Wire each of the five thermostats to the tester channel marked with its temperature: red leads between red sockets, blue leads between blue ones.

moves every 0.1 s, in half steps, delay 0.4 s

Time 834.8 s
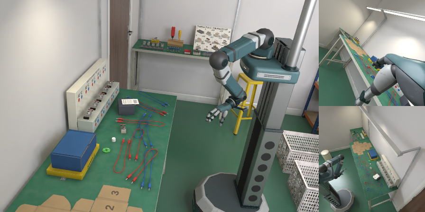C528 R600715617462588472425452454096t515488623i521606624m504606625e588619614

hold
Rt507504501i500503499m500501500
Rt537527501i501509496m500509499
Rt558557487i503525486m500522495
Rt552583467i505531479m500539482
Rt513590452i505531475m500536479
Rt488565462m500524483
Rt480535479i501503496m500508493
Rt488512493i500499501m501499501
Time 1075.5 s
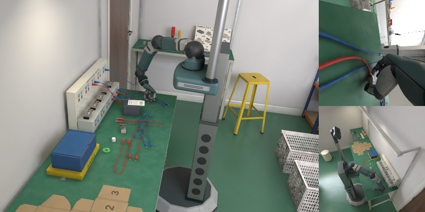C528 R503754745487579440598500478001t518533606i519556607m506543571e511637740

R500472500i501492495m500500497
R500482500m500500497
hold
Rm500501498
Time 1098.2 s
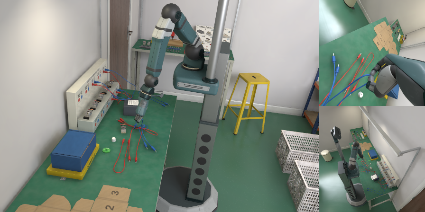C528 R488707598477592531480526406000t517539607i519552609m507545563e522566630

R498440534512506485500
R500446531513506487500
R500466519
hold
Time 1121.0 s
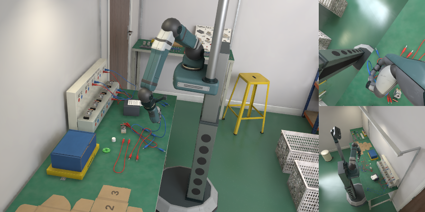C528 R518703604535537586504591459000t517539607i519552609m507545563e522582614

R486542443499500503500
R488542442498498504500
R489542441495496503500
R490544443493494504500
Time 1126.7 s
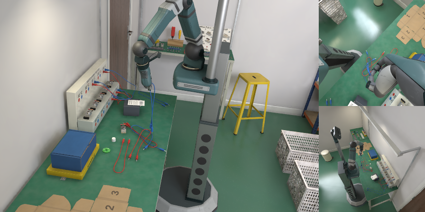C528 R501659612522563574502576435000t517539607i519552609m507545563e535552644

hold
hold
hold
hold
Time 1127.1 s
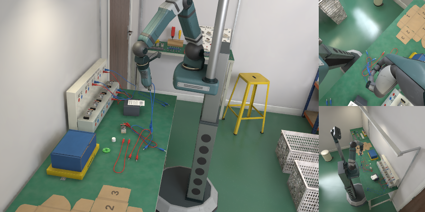C528 R501659612522563574502576435000t517539607i519552609m507545563e535552644

hold
hold
hold
hold
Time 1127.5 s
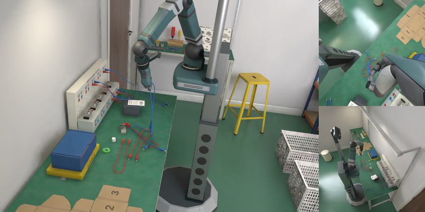C528 R501659612522563574502576435000t517539607i519552609m507545563e535552644

hold
hold
hold
R500502465496496505500
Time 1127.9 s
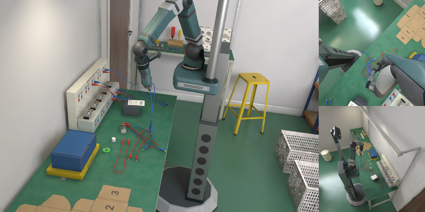C528 R501659612522563574502576435000t517539607i519552609m507545563e535552644

R499502430494492509500
R500502401490490511500
R497504393489490512500
R496504392486492511500
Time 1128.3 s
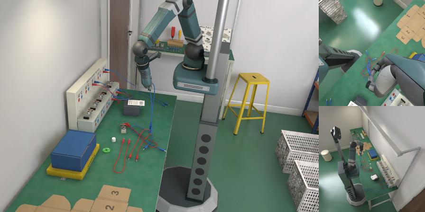C528 R501659612522563574502576435000t517539607i519552609m507545563e535552644

R495502390484492512500
R497502389484494512500
R497504389485496509500
R496504392485496509500
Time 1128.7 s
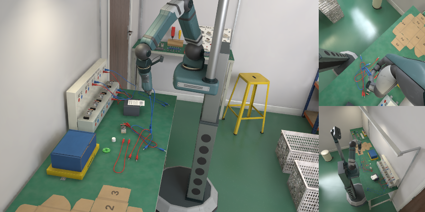C528 R501660594513569571502572431000t517539607i519552609m507545563e535555636

R493504394485496509500
R494504400485498509500
R493506405485498507500
R494506410487498506500
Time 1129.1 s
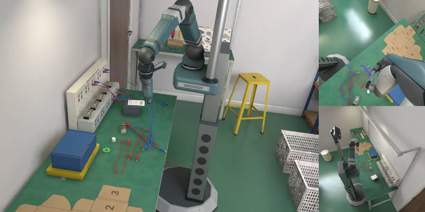C528 R500661571505576565500565424000t517539607i519552609m507545563e535561627

R493506408487498506500
R494508407485498507500
R495508409485498507500
R494506410487498506500
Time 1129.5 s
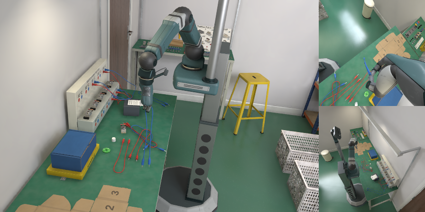C528 R499662550499582557498557418000t517539607i519552609m507545563e534570617

R493508413487498506500
R492512427485496507500
R496516444484492508500
R495518458482490509500
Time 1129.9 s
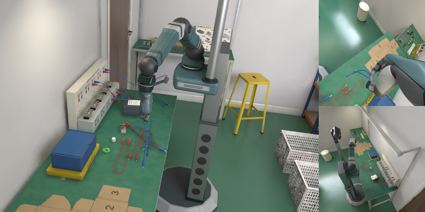C528 R498663530495587550497550413000t517539607i519552609m507545563e533581608

R496522467483490511500
R497528476488492507500
R499530484491496505500
R499530491
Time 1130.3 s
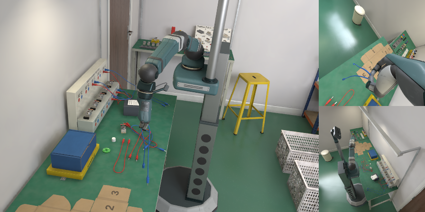C528 R496666515490591541498541409000t517539607i519552609m507545563e533595601

R501526497498500501500
R500516500
hold
R500500500
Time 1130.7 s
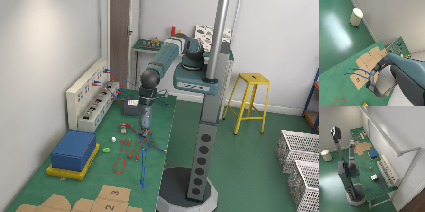C528 R495671509483593533501534406000t517539607i519552609m507545563e533596600

hold
hold
hold
hold
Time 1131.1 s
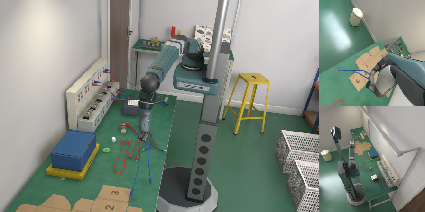C528 R495675509483593532501532405000t517539607i519552609m507545563e533598599

hold
hold
hold
hold
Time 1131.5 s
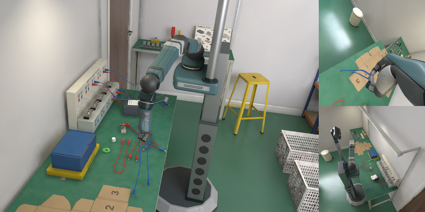C528 R495675508483593532501532405000t517539607i519552609m507545563e533598599

hold
hold
hold
hold
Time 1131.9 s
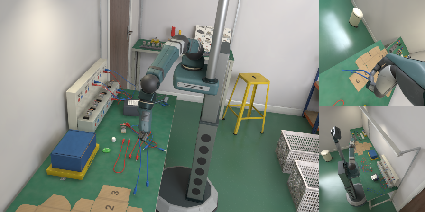C528 R495675508483593532501532405000t517539607i519552609m507545563e533598599

hold
hold
hold
hold
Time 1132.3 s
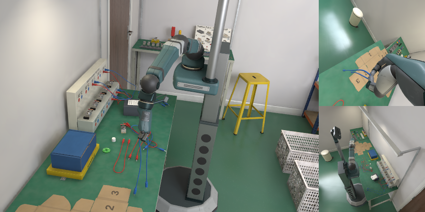C528 R495675508483593532501532405000t517539607i519552609m507545563e533598599

R508512521
R517526543
R522532559
R522534559
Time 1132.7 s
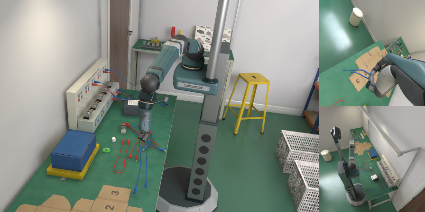C528 R495675508483593532501532405000t517539607i519552609m507545563e533598599

R520540558
R520546558
R516554560
R515558562500502500500
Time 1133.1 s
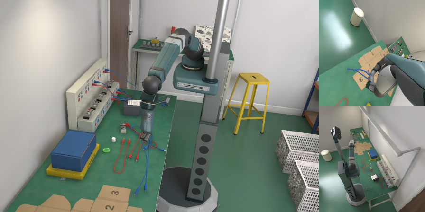C528 R498680515483593532501532405000t517539607i519552609m507545563e534589603

R513562563
R513564563502502499500
R513564563502504499500
R512564561
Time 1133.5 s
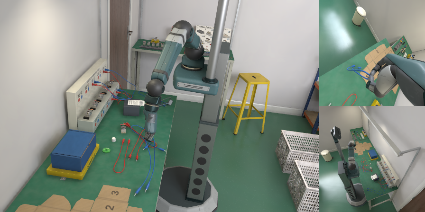C528 R502689527482593532501532405000t517539607i519552609m507545563e535582607

R513562563500502500500
R512562561500502500500
R510560557
R508556554
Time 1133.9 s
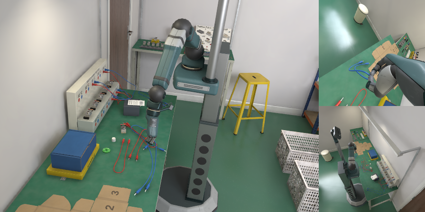C528 R504702540483593532499533405000t517539607i519552609m507545563e535581608

R507554550501500502500
R506552548
R503550547
R503552547
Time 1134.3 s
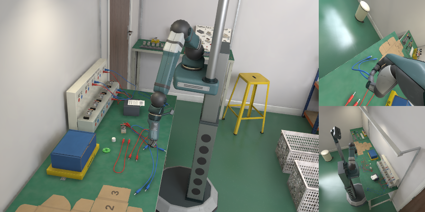C528 R507715552484593532498532405000t517539607i519552609m507545563e533583607

R503552547
R504552549501500502500
R504552549
R503552547498500504500
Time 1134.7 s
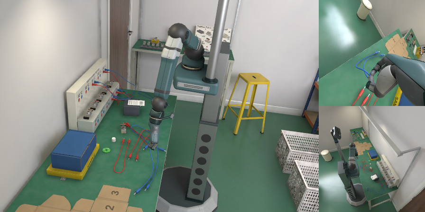C528 R508726562483593533498533406000t517539607i519552609m507545563e530587606

R503546543491498508500
R502540534484496512500
R502534529479494515500
R502532527478494518500
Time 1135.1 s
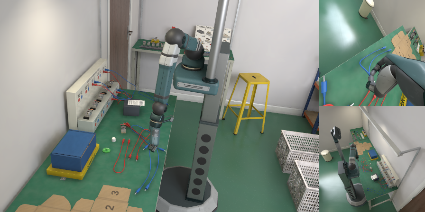C528 R509736572482593533497533406000t517539607i519552609m507545563e527593604

R500528523477492519500
R502528522475494520500
R502528522475494520500
R501528521478494521500
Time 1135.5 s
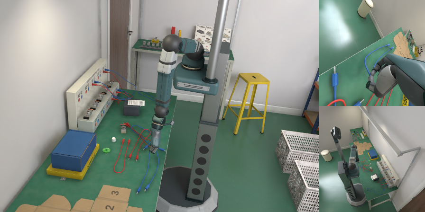C528 R509745579475594524497524403000t517539607i519552609m507545563e524600603

R498518513485496514500
R499506506
hold
hold
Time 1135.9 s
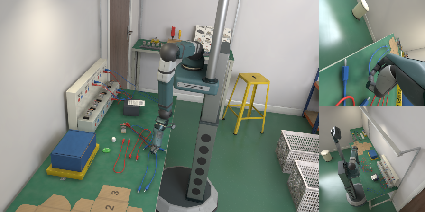C528 R509751583461592507500507400000t517539607i519552609m507545563e522611601

hold
Rt502511493
Rt501504496i501497496m500500502
Rt500490500i499512499m500498507
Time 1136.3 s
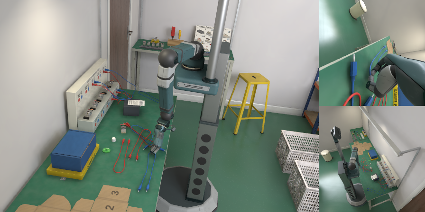C528 R509753585455589500501501400000t517539607i519552609m507545563e521617600

Rt499483499i497522499m500499510
Rt499480502i497523500
Rt499486500i498515500m499500506
Ri499505500
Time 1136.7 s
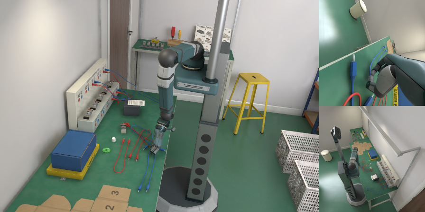C528 R509753585455589500501501400000t517539607i519552608m507545563e521617600

hold
hold
hold
hold
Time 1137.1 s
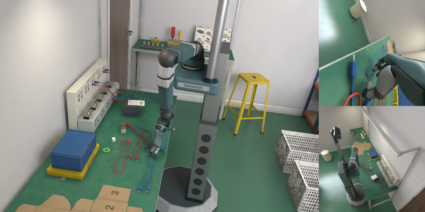C528 R509753585455589500501501400024t517521607i516575607m507544573e521617600

hold
R507484500500498500500t500505500i500495500
R514466500500496500500
R519448500500496500500i501495500
R517440501499498498500i501495500
R507442500493514488500i501496500
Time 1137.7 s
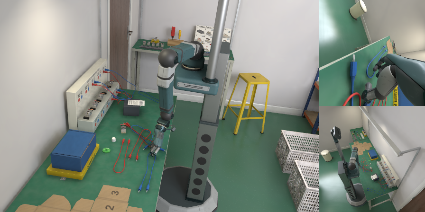C528 R509753585455590500501501400026t516518606i516575608m506543574e521617600

R493450500486532478500t500496500i500499500
R476466499481544469500t500501499i500496499m500500499
R464480499480550468500t501504500i500499500m501500500
R457490499476556465500t501504500
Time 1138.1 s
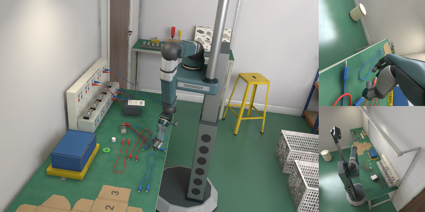C528 R512742584456590499503500400018t516523606i517569608m506543574e524608601

R455496500473558465500t501503500
R453500501471560464500t500503499i500496499m500500499
R453502503470562462500t500502500i499500500m499500500
R454506505470562462500t500503499i500496499m500500499
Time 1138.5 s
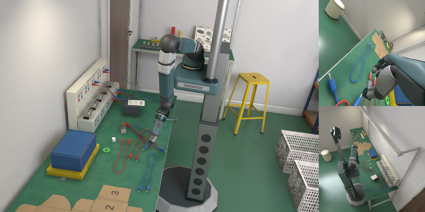C528 R508736584476597497470490405015t517525606i517566607m506543574e521600605

R455510504468560463500t500500501i500502501m500500501
R458514505468554468500
R460516504470550471500
R460520504473546472500t500499500i500501500
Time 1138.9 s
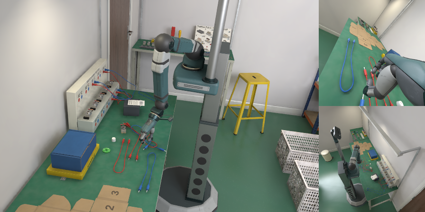C528 R500736583498598482430486430011t517528606i518565607m506543574e514601609

R460524504475542475500
R453528503483532484500
R450528503491518494500
R465520500497508499500
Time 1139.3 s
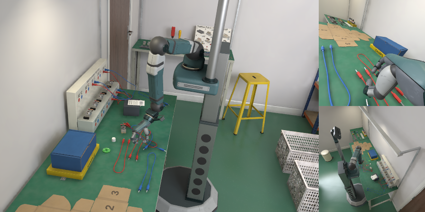C528 R493739583508592463409492460012t517528607i518566608m506543574e508606612

R484506501
hold
hold
hold
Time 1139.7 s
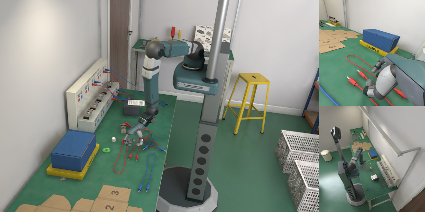C528 R484744583509586449402500482012t517528606i518566608m506543574e504612615

hold
R497514483500498500500
R493530466500496500500
R493538458502494499500
R495538461500494500500
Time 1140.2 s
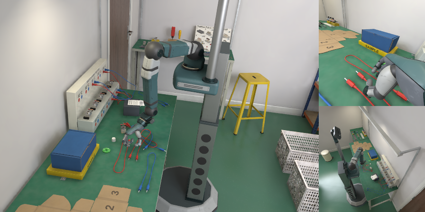C528 R482745583509586449401500483012t517528606i518566608m506543574e503613615

R496536474
R497532488
R500520496
hold
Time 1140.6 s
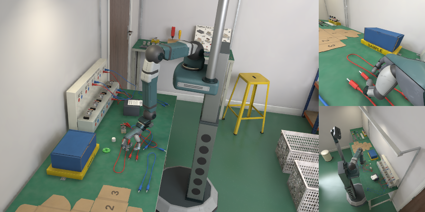C528 R481749578510586449402500481012t517528606i518566608m506543574e504618613

hold
hold
hold
Rt500505500i500495500
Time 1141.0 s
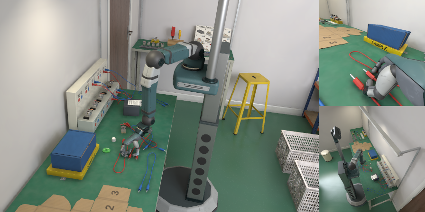C528 R480755574511585449402500479012t517527606i518566608m506543574e505624612

hold
hold
Rt501500500i500495500
Rt500498500i501495500
Ri501495500
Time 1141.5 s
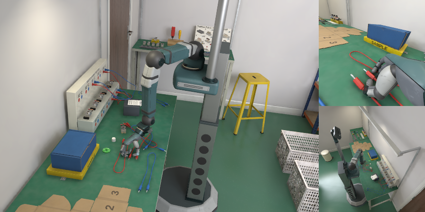C528 R481755573511585449402500479012t517528606i518566608m506543574e505624612

Ri501495500
Ri500495500
Ri500495499
Ri500494499
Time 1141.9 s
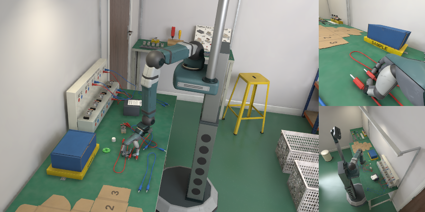C528 R481755573511585449402500479009t517529606i518562608m506543574e505624612

hold
Ri501495500
Rt501503499i501497498
Rt501509497i502492495m500500497
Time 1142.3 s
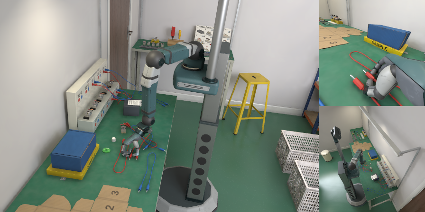C528 R480755573511585449402500479008t517528606i518558608m506543574e505624612

Rt502515494i503487491
Rt502516494i503486491m500500497
R497500502t501514494i502485491m500500497
R498496504t501514493i503484490m500500497
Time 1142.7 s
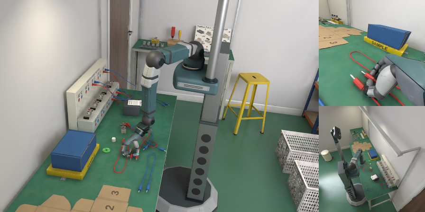C528 R481755573511585449402500479006t517528606i519554608m506543574e505624612

R499488503t501514493m500500497
R500478500t501514492i503483488m500500497
R500470500
R500468500t502515492i503482488m500500497
